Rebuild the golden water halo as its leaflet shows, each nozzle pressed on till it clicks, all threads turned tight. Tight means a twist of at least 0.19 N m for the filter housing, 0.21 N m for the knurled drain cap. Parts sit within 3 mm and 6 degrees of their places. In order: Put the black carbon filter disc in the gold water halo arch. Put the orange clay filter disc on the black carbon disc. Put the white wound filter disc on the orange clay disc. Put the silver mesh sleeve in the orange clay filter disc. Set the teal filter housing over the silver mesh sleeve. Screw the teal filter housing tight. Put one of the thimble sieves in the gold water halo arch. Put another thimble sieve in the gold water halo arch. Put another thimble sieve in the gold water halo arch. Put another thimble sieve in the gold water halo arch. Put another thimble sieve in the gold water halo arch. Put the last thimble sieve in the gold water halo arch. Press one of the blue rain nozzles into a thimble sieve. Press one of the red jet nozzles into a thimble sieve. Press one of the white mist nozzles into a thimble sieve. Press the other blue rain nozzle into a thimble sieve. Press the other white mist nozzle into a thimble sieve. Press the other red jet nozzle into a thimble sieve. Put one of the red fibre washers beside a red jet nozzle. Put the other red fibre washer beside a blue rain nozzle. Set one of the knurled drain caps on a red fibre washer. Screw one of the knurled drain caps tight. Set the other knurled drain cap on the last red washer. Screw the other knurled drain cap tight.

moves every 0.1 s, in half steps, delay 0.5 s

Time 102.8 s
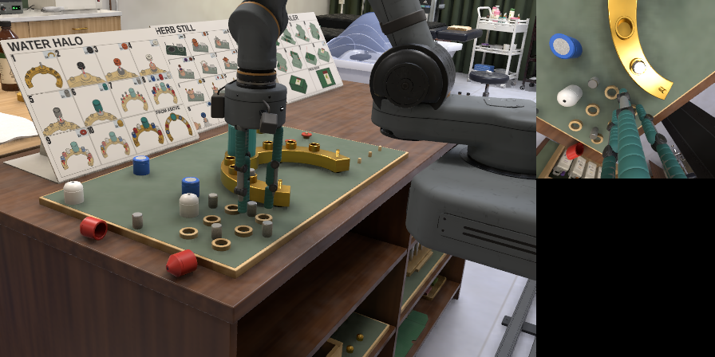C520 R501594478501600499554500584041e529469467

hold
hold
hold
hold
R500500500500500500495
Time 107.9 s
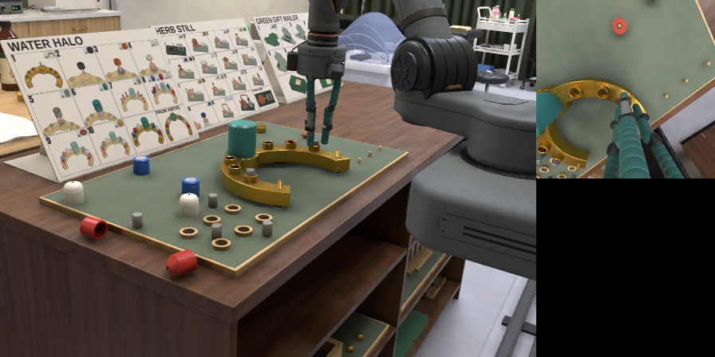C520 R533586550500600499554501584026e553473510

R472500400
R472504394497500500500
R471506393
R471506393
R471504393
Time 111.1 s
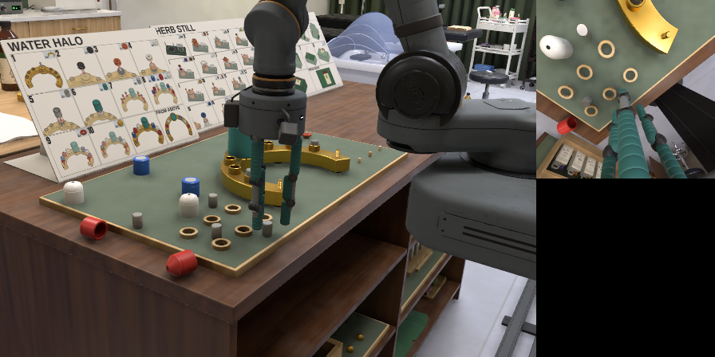C520 R508592458500600499554501584041e534467449

R500500500
hold
hold
hold
hold
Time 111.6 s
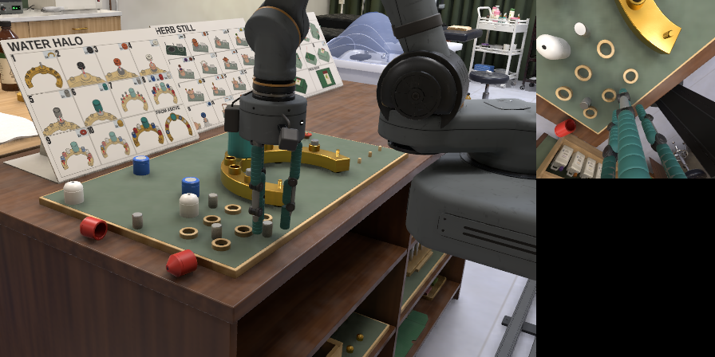C520 R508594458500600499554501584039e533467449

R500500500500500500495
hold
hold
hold
hold
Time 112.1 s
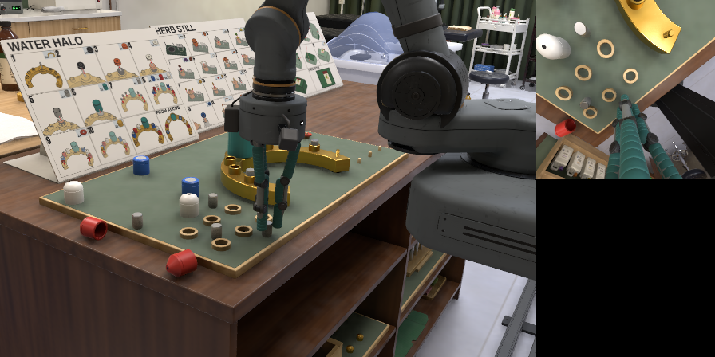C520 R508594458500600499554501584016e533467449

R500482500e517496484
R500460503e539488471
R503436509e556484466
R505426523501500499500
R508446558
R512474591
R514492608
R515496609
R515496607
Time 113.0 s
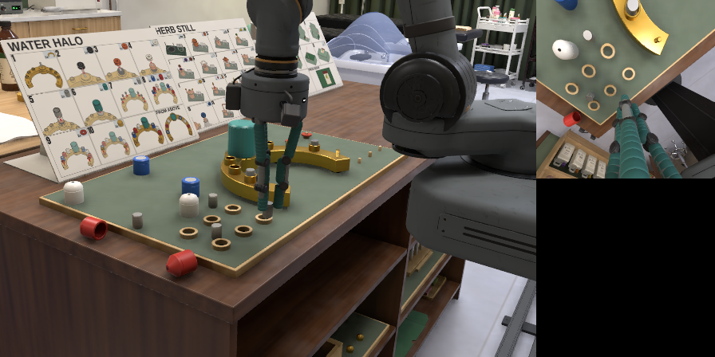C520 R508586459499600498554502584016e540465444

R515496607
R514496608
R514496608
R514496605
R514496605503500500500
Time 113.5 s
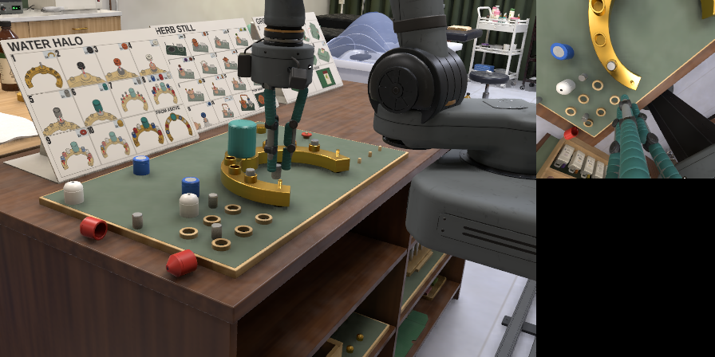C520 R511578485500600498554502584016e544464455

R515496607
R515496607
R512496606
R514496605
R513498598
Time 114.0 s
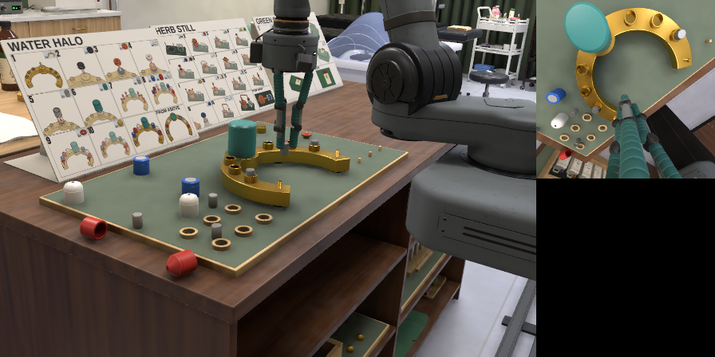C520 R515577514500600498554502584016e543467475

R512502585
R507514554
R502526523
R498524504
R499514499
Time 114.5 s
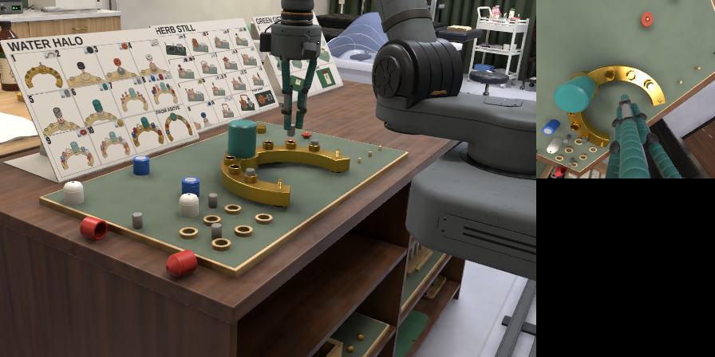C520 R519576540501600498554501584016e543473496

hold
hold
hold
hold
R499508499
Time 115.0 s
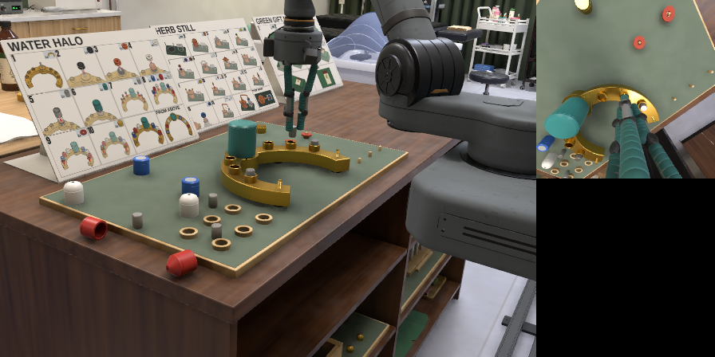C520 R520580553500600499554501584016e543478507

R496514498
R497520500
R499524499
R499520499
R500512500500500500510
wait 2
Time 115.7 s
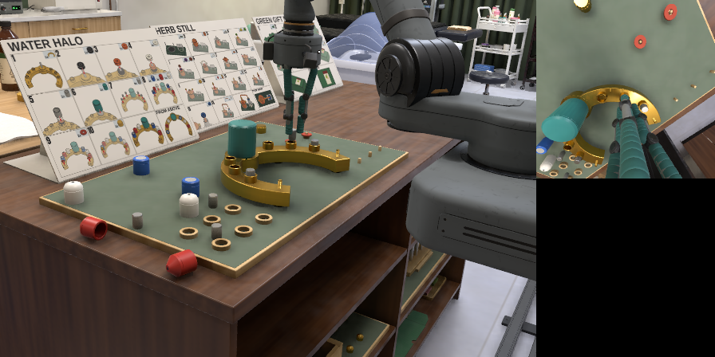C520 R520582553500600499554501584016e542479507

R500500500
hold
hold
R500482500
R499464496500500500515
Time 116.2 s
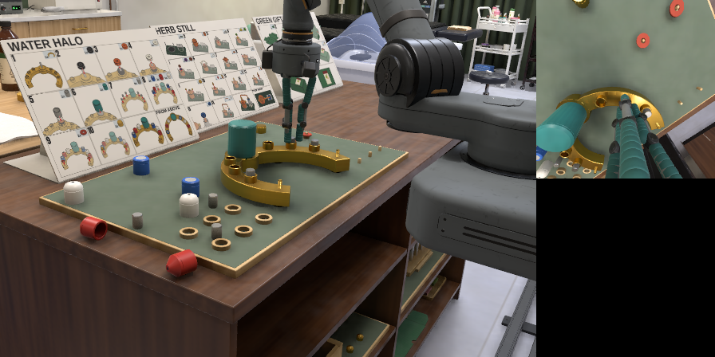C520 R520586553500600499554501584019e541480509

R490464469
R481474439
R471486414
R466496400
R468500396
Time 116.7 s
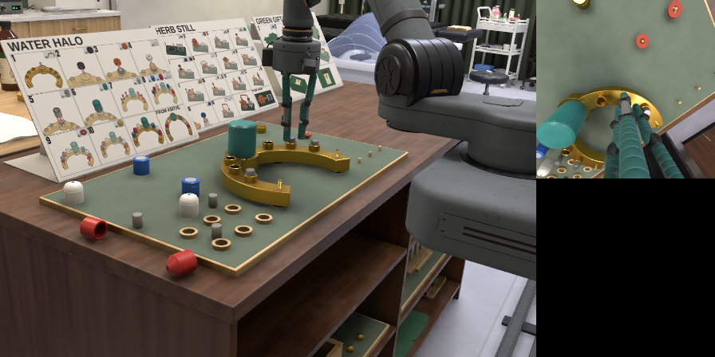C520 R520585553500600499554501584026e542480508

R468500396e482484423
R465500396
R465500396
R468502396497500500500
R468500396
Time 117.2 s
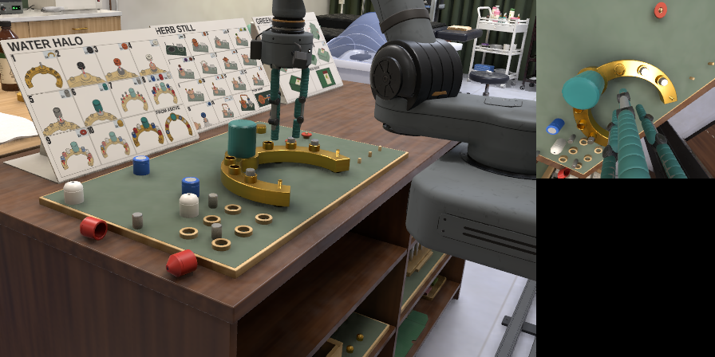C520 R513579532500600499554501584041e540473493

R466500397
R465500396
R465500396
R465500396
R466500397
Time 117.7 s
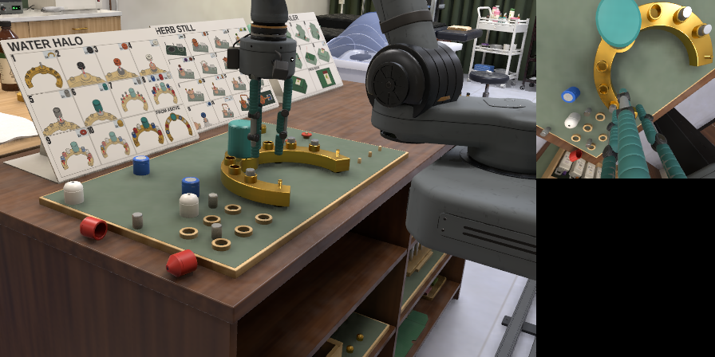C520 R505579506500600499554501584041e537468473

R466502397
R467514404
R471526417
R483538447
R492542477
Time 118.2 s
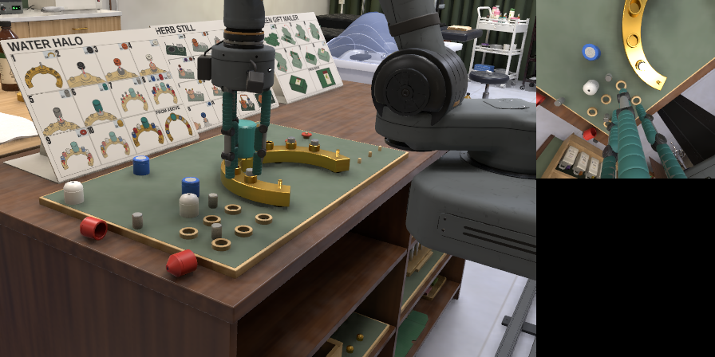C520 R495579475500600499554501584041e534467455

R497530494
R500516500
hold
R500502500
hold
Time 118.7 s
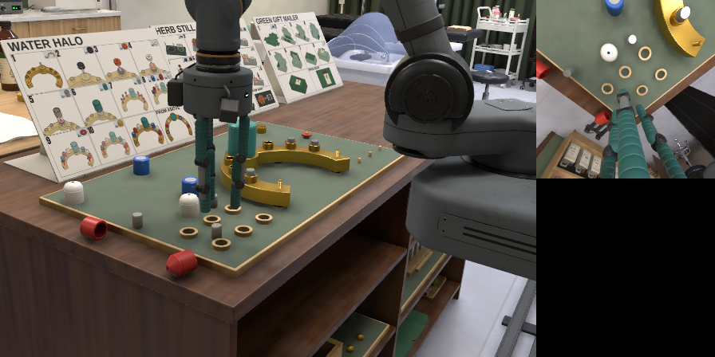C520 R488585454501600499554500584041e528469443

hold
R503512500
R504524499
R501526499
R500520500
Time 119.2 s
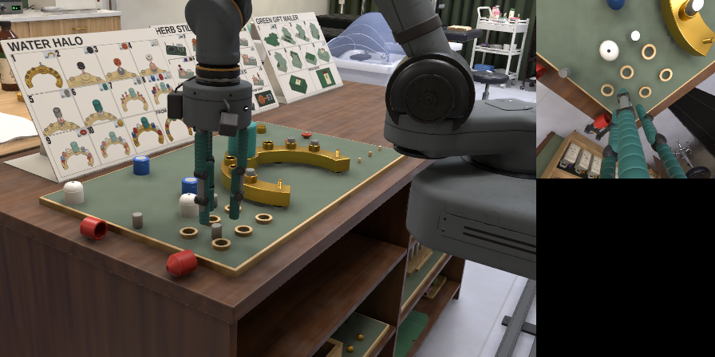C520 R488589454500600499554501584041e525471444

R500510500
hold
hold
R500500500500500500471
hold
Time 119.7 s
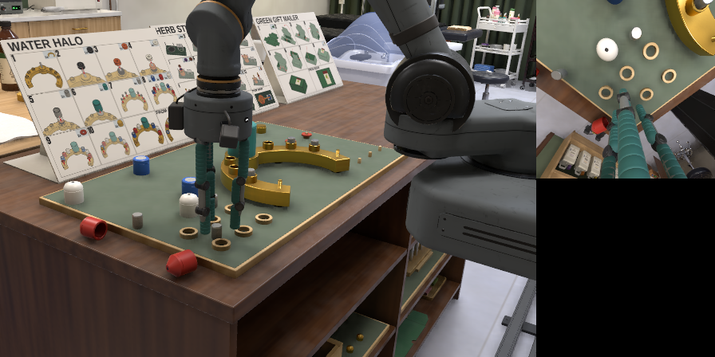C520 R488593454501600499554501584041e523472444

hold
hold
hold
hold
hold
hold
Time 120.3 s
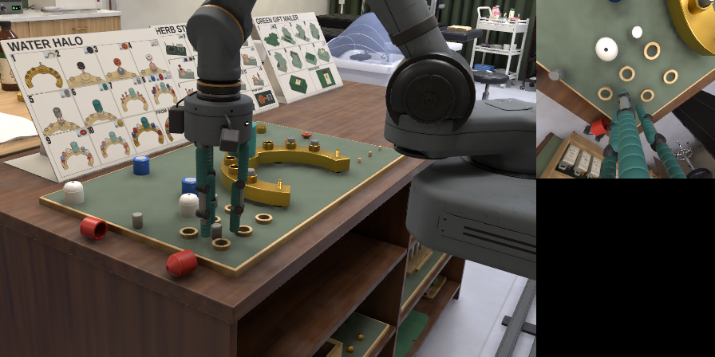C520 R488594454501600499554501584036e522473445

R500500500500500500495
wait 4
R500482500
R501464507
R503458535
R507464568
R507472592
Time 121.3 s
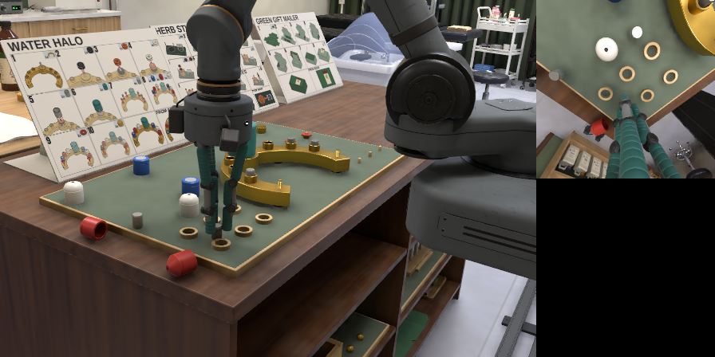C520 R488594454501600499554501584016e522473445

R507476603
R508478605501500499500
R507478603
R507478603e503508552
R507478603
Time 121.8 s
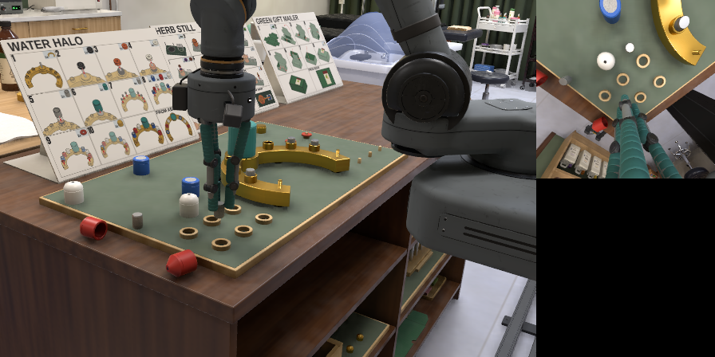C520 R489587459500600499554501584016e528469448

R507478598
R506484588
R504504554
R501524521
R498524504
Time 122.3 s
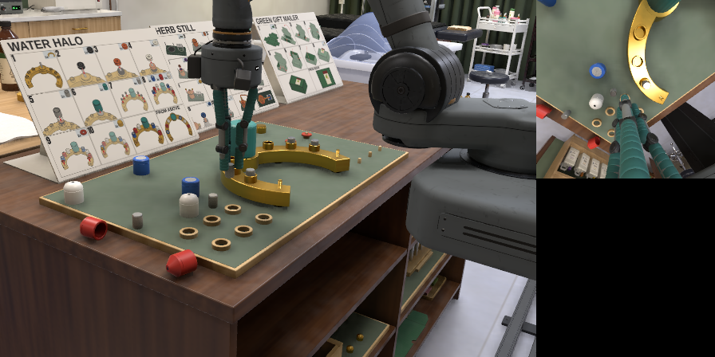C520 R490580487501600498554501584016e529470464

R500514500
R500506500
R500502500
hold
hold
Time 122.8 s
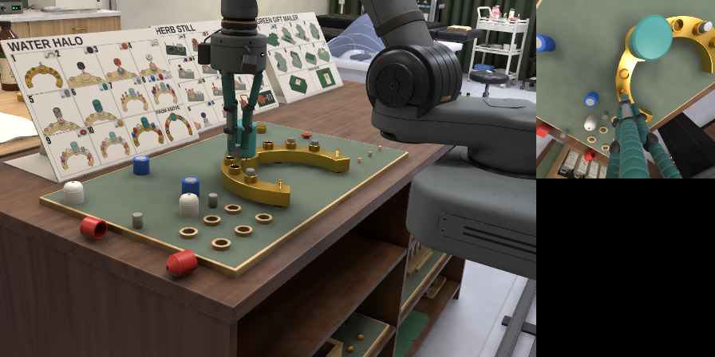C520 R492579508501600498554501584016e529473476

R499506499
R499514499
R499520499
R500522500
R500518500
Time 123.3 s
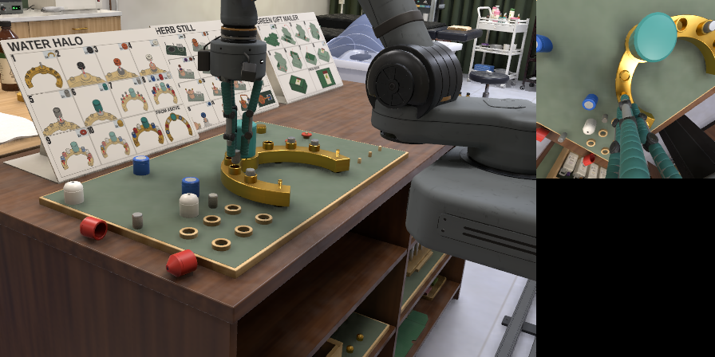C520 R492581508500600499554501584016e528473476

R500512500500500500510
hold
hold
hold
hold
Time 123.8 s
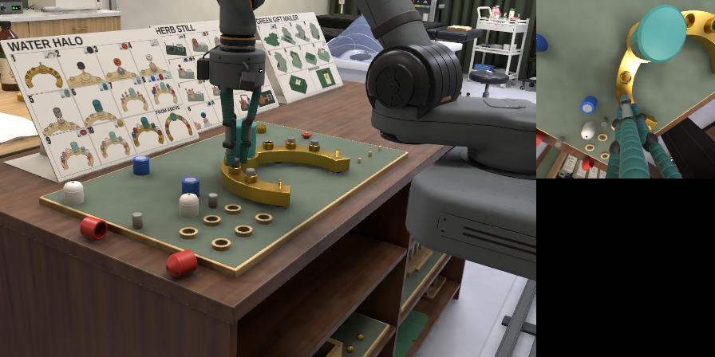C520 R492585508501600499554501584016e526475477

hold
R500484500
R499470499500498500515
R493468481500494500500
R487476460500488500500
R476494434500478500500
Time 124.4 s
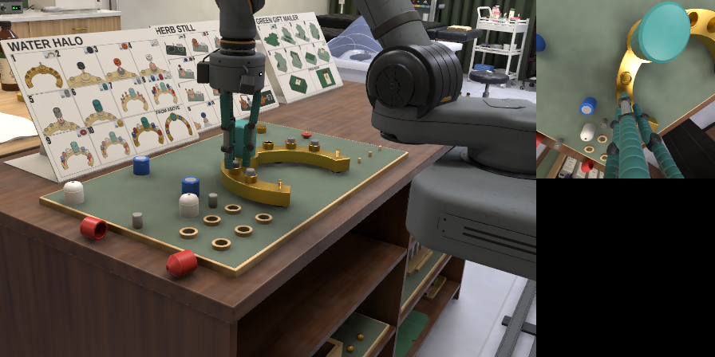C520 R492586508501600499554501584026e526475478

R470510418500474500500
R471520423500476500500
R476524434499478501500
R486528459499486501500
R493530481500494500500
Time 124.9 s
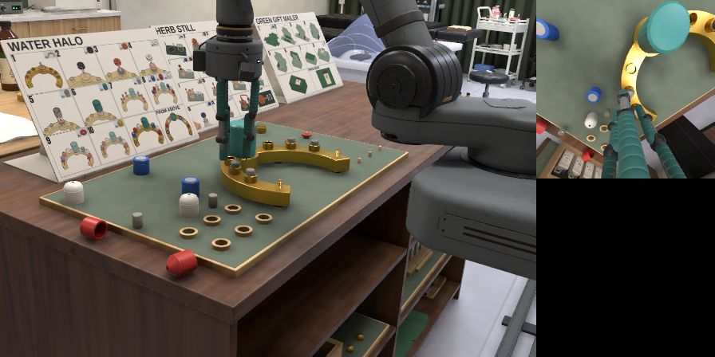C520 R490580502500600499548501588041e528473473

R496522496
R500514500
hold
hold
hold
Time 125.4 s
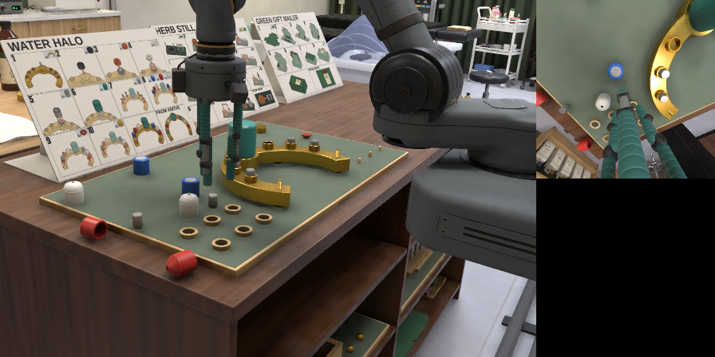C520 R484586485500600499531501595041e523473464

hold
hold
hold
R499500501
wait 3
R500512500
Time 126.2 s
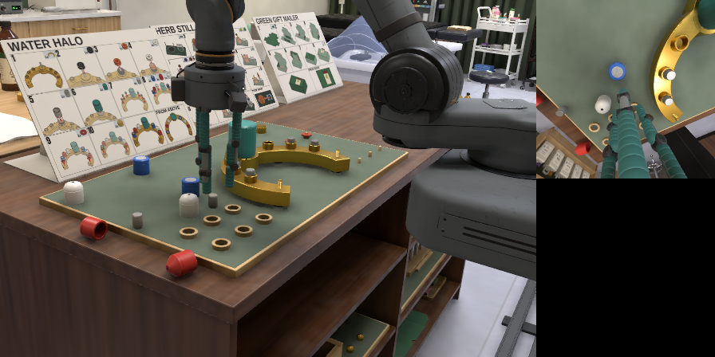C520 R484589485500600499531501595041e521474465

R499524499
R499528499
R499520499
R500510500
hold
R500500500
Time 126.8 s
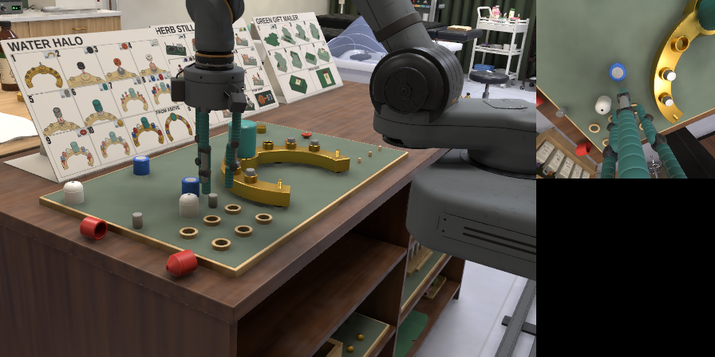C520 R483590485500600499531501595041e521475465

R500500500500500500471
hold
R500502500
hold
R500500500
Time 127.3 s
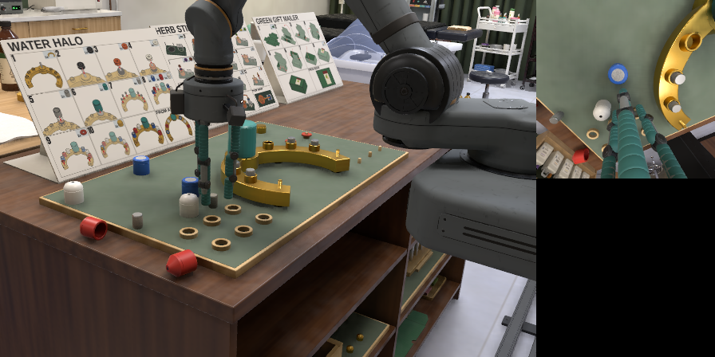C520 R483594485500600499531501595041e518477466

hold
hold
R500500500500500500495
hold
hold
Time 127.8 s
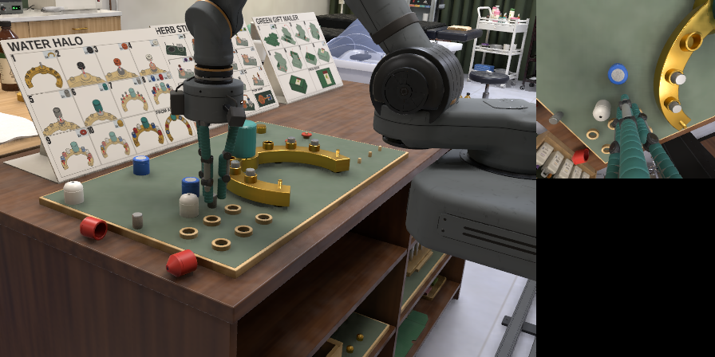C520 R483594485500600499531501595016e518477466

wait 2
R500480500
R500460503
R507440516
R515432536
R525442564
R533456587
R537464597
R537464597
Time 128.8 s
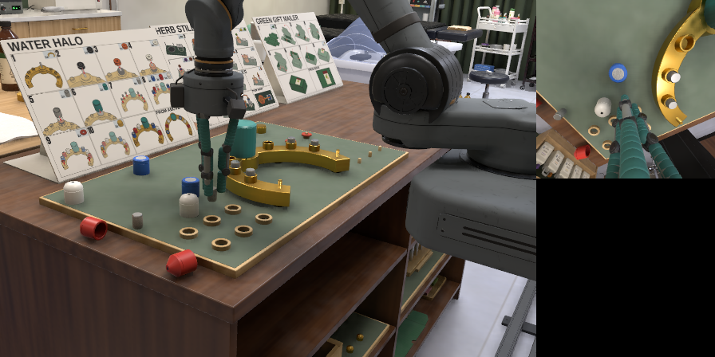C520 R483590485500600499531501595016e521475465

R537464594
R537464594
R535464596e514508550
R535464596
R537464594501500499500
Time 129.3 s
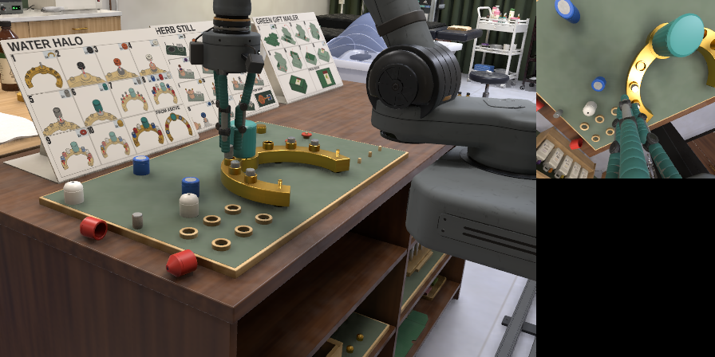C520 R490575503500600499531501595016e530471473

R535470596
R531500589
R526534574
R514566544
R505580514
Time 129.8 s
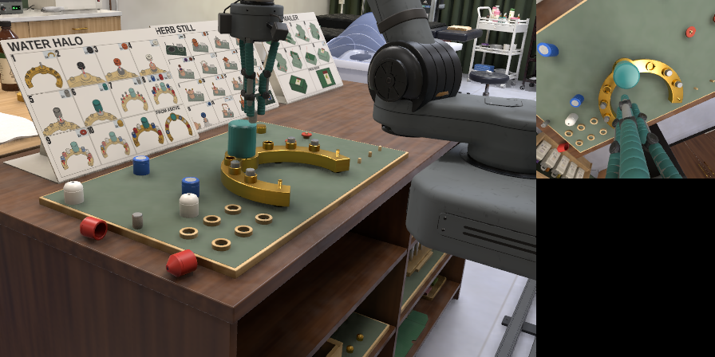C520 R500565529500600498531502595016e536472488

R499568499
R497548497
R499528499
R500516500
R499506499
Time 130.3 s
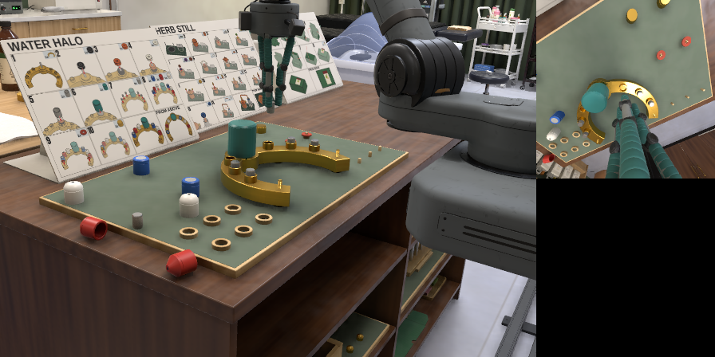C520 R508569550500600498531502595016e538478504

hold
hold
hold
R500506500
R497514500
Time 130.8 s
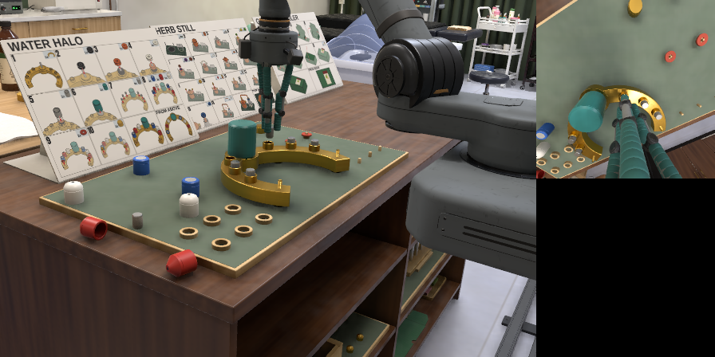C520 R508581551500600499531501595016e536481506

R497520500
R499522499
R501518499
R500512500500500500510
hold
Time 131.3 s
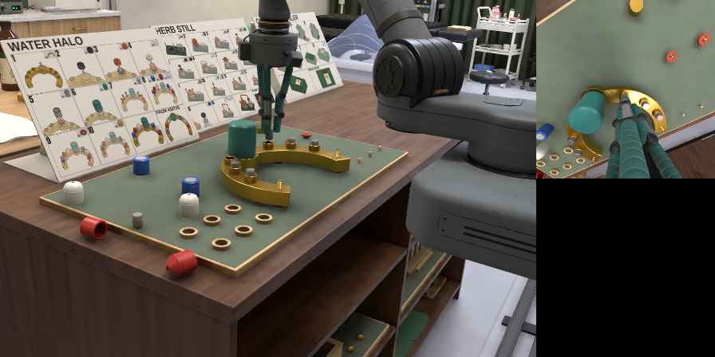C520 R507582550500600499531501595016e535481506

hold
hold
hold
hold
hold
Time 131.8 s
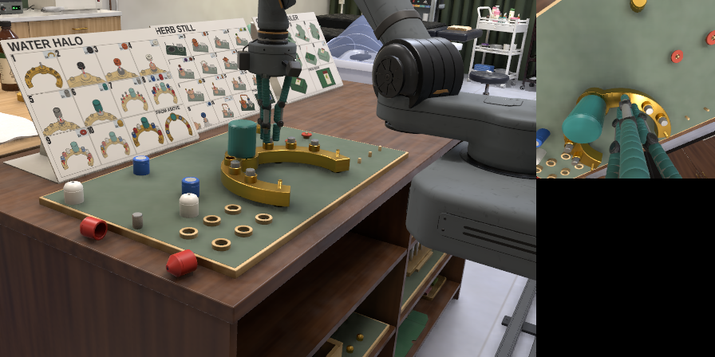C520 R507586550500600499531501595016e534483507

hold
hold
hold
R500482500
R500462500
R500436500
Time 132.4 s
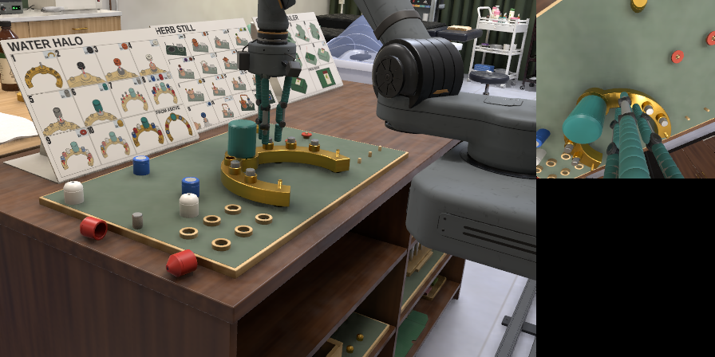C520 R507586550500600499531501595026e534483507

R499422496499500501515
R489418480
R476428457
R460466431
R449506414
R445524406
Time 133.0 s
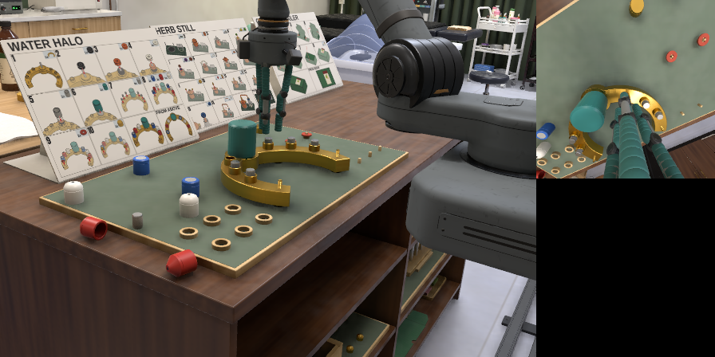C520 R507578550500600499531501595026e536480505

R445526409
R447526409
R447526409
R446526408
R446528408e465508445
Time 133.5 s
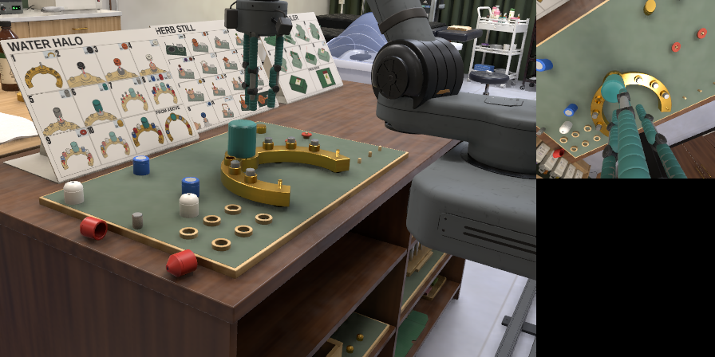C520 R499565536500600499530501595041e535474493

R445526409
R446524411
R446526411
R446526411
R447526409
